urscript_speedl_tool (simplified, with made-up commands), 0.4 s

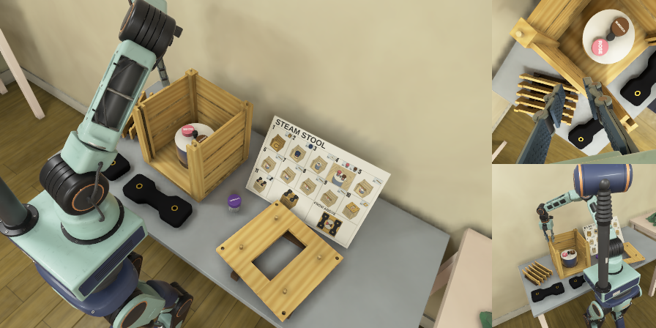R -235 784 1006, 10 99 4, 32 0 -95, 34. Base. Camera 1116, 5 78 63, 100 -6 0

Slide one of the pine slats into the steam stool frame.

speedl(in_tool([-0.118, -0.208, -0.031, 0.09, 0.11, -0.59]), a=5)
rq_move(218)
set_base([0.000, 0.000, 0.000])
